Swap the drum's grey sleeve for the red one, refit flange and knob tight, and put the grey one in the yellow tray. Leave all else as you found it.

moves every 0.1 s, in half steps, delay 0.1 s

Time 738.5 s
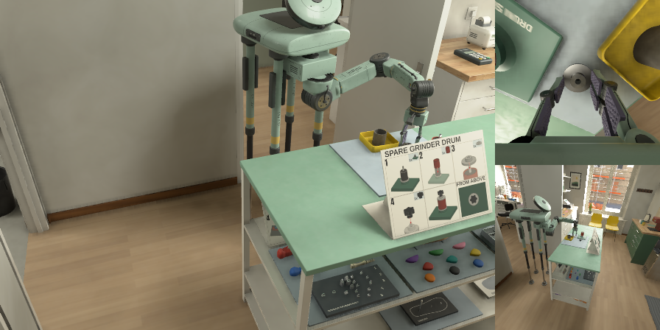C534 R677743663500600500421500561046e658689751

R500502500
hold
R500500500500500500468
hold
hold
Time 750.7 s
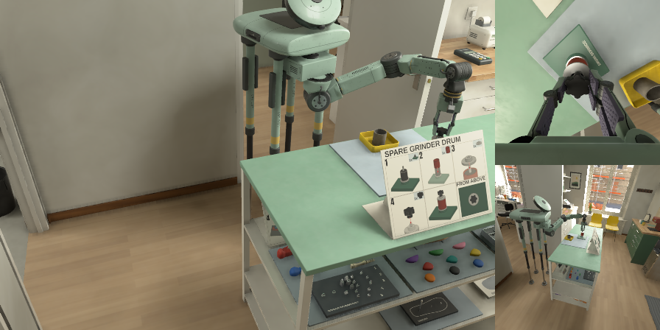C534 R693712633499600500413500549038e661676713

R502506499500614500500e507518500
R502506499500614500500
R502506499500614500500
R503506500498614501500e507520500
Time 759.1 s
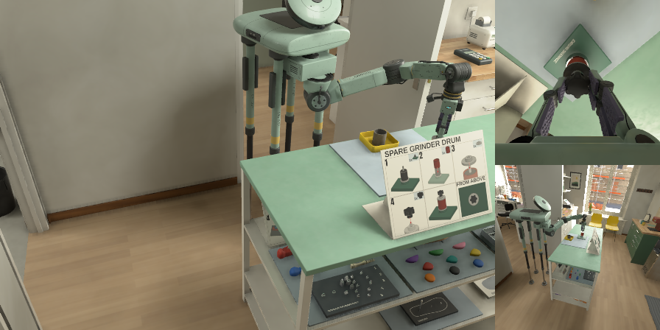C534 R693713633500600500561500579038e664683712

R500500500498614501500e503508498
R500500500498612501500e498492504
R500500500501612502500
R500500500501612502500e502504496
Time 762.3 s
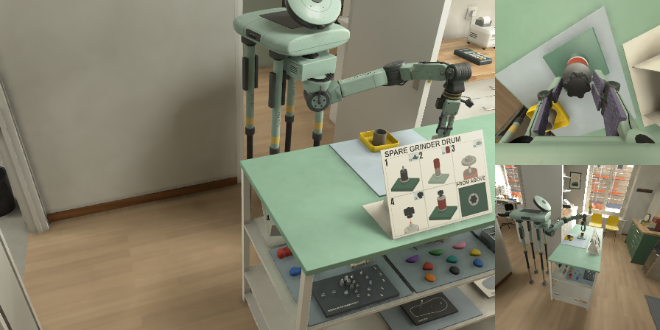C534 R693713633500600500516500401051e664683712

R500498500500388500500
R500498500500386500500e492480503
R499500498500388500500
R500500500500386500500e492480506
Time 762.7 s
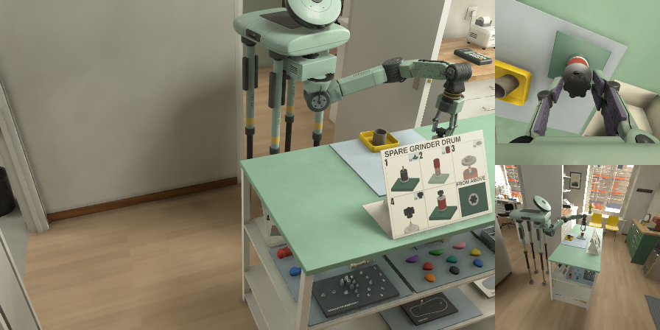C534 R693713633500600500576500435051e662679713

R500500500500386500500
R500500500500386500500e491478504
R500500500500388500500
R500500500500388500500e488476504
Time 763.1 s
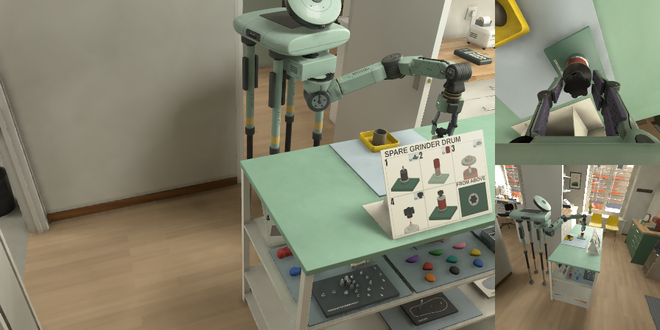C534 R693713633500600500598500519051e661675713

R500498500500386500500
R500498500500386500500e498498501
R500500500500388500500
R500502500500388500500
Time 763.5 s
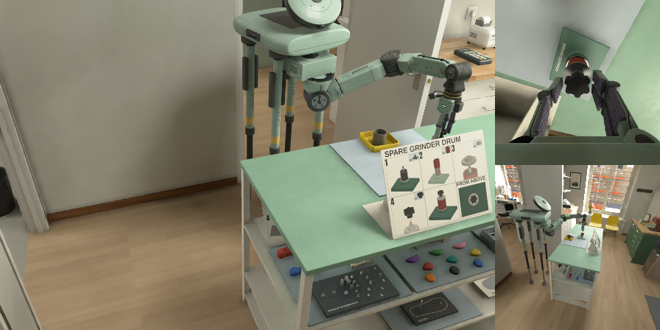C534 R693713633500600500562500579051e660673713

R500498500500388500500e500500500
R500498500500386500500
R500502500500388500500e500502500
R500500500500386500500
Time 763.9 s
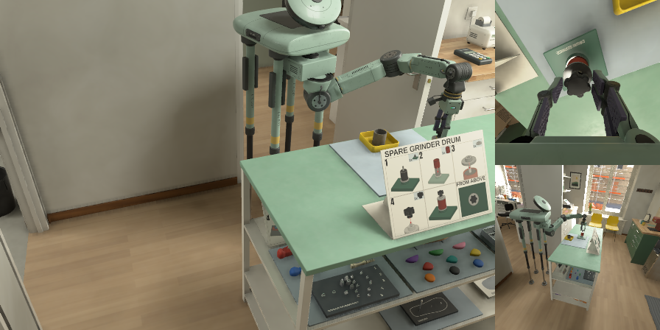C534 R693713633500600500477500597051e659673713

R500500500500388500500
R501498502500386500500e503504500
R500500500500388500500
R500500500500396500500
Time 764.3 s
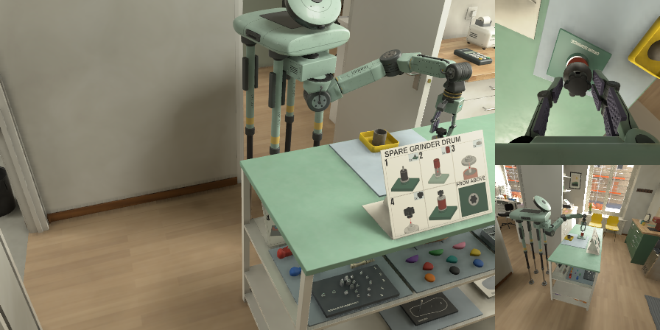C534 R693713633500600500414500550051e659673714

R500500500500432500500
R500500500500472500500
hold
R500500500500500500476
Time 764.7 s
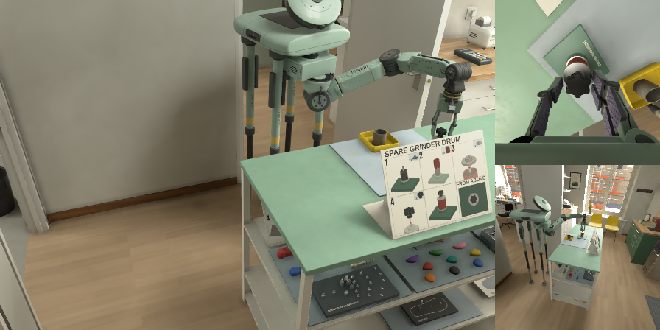C534 R693713633500600500405500531051e659672713

hold
hold
hold
hold
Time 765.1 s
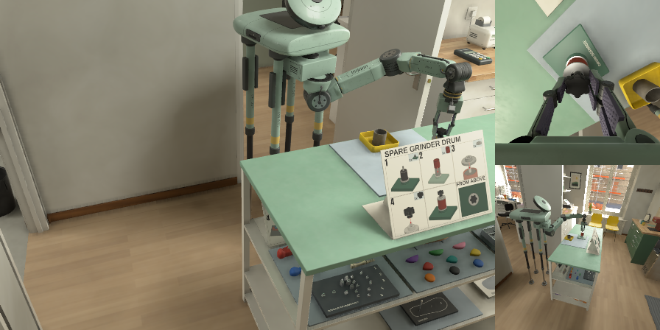C534 R693712633500600500405500531039e659672714

hold
hold
hold
R502500499500508500500
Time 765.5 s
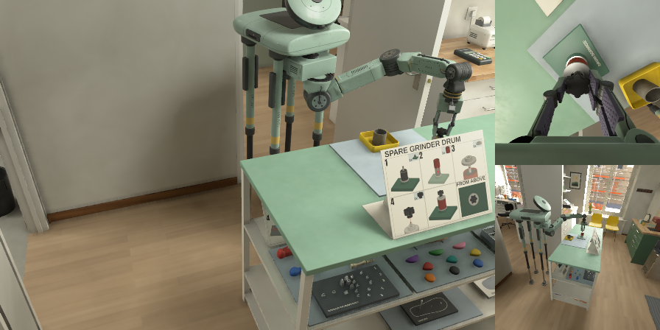C534 R693712633500600500405500532038e659672714

R502500499500546500500
R502500499500586500500e507514500
R500500500500608500500
R500500500500614500500
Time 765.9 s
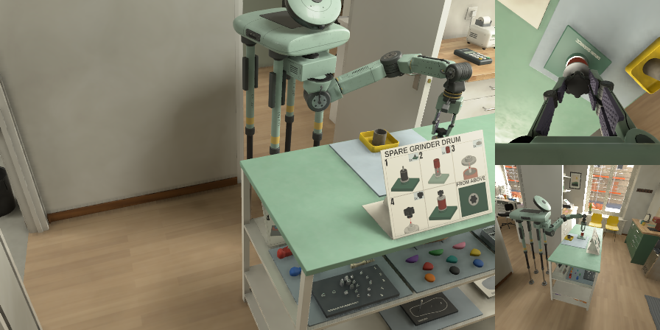C534 R693713633500600500431500573038e660675713

R500500500500616500500e507520500
R500500500500614500500
R500500500500614500500e508518497
R500500500500612500500
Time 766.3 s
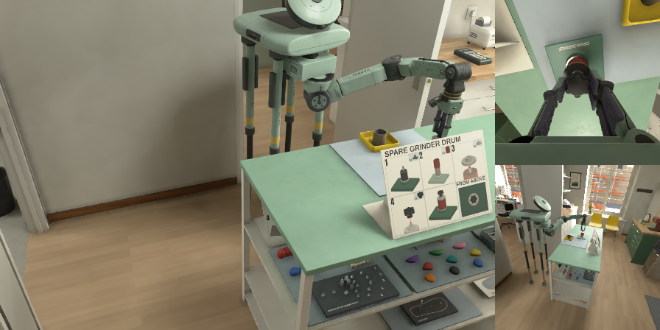C534 R693713633500600500516500599038e662679713

R500500500498614501500e506516498
R500500500498614501500
R500500500500612500500e505514496
R500500500500612500500
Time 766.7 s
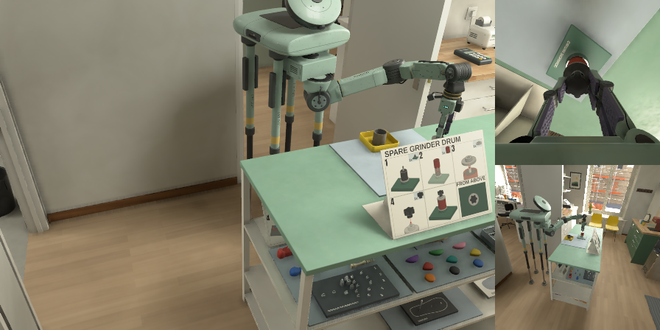C534 R693713633500600500576500564038e663682712

R500500500498612501500e506516495
R500500500498614501500e500498503
R500500500500614500500e495486504
R501500502500612500500
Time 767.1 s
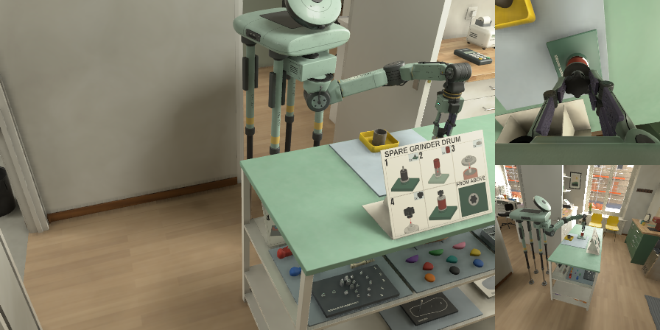C534 R693713633500600500600500491038e664683712

R501500502500614503500e503510498
R501500502500612500500e500498500
R500500500500614500500e497490502
R502500499501612502500
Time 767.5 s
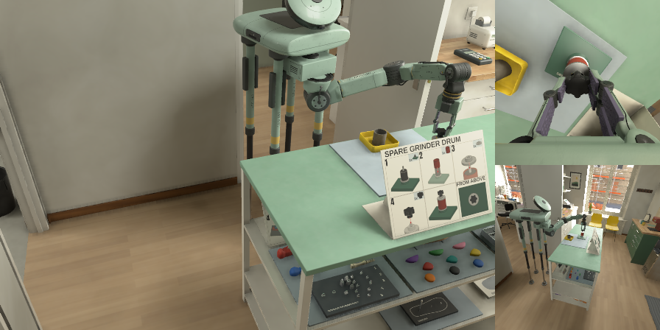C534 R693713633500600500554500416038e664683712

R503500500500612500500e504508495
R503500500500614500500e502504496
R503500500500614500500e497488500
R502500499500612500500e497492500
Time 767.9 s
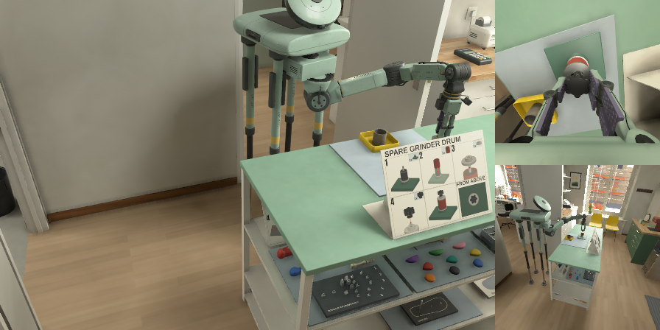C534 R693713633500600500476500403038e664683712

R502500499500614500500
R502500499500606500500e504510495
R502500499500568500500
hold
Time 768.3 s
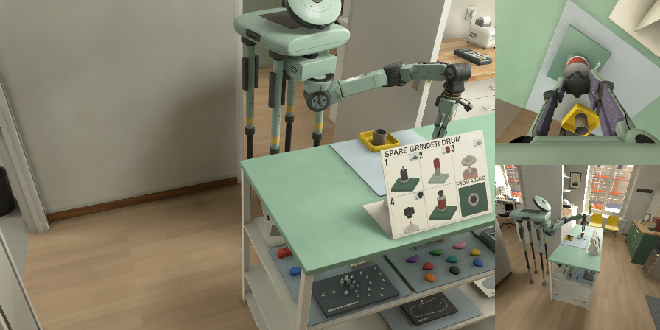C534 R693713633500600500425500433038e664684712

hold
R502500499500500500500
hold
R502500499500500500513
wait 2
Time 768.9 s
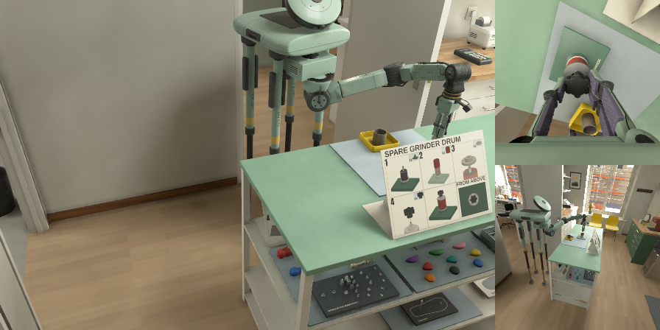C534 R693713633500600500425500434042e664685712

hold
hold
hold
R500500500500492500500
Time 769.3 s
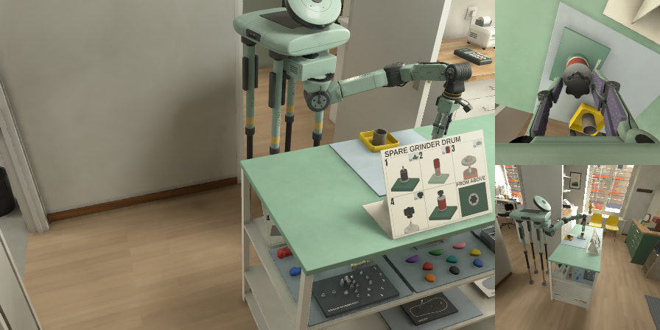C534 R693713633500600500425500434051e664685712

R500500500500454500500
R500500500500414500500e497488502
R500500500500392500500
R498500501500386500500e494482505
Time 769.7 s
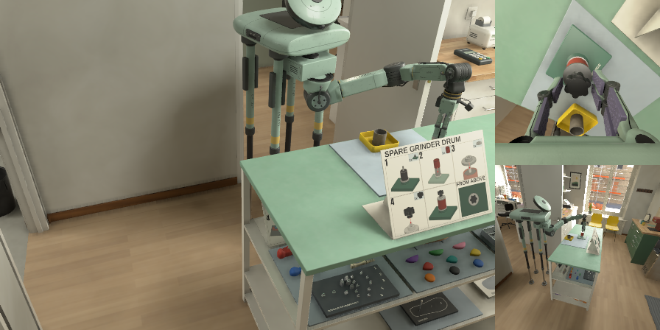C534 R693713632500600500457500410051e664683712

R500500500501388502500
R500500500500388500500e492480503
R500500500500388500500
R500500503500388500500e494480505
